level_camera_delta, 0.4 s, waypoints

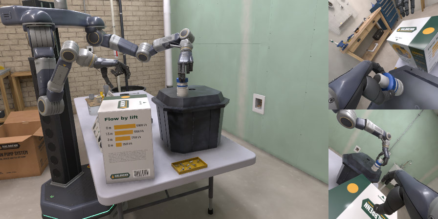R -210 172 1078, 39 91 17, 83 -42 36, 67, tips 15 6 125, 24 88 125, 7 87 125, -10 40 66, -21 39 59. L 88 199 1241, 0 100 -1, 18 1 98, 49, tips 25 -14 124, 22 -79 125, 5 -77 125, -10 -43 56, -22 -41 51. Base. Camera 1107, -1 28 96, 100 4 0

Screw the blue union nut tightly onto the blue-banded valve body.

R501500500500500500501t501499499i500500501m499500500r500500500l500500500 L498512501500509501485t495447478i499528493m501524492r500500500l500500500 B500500500
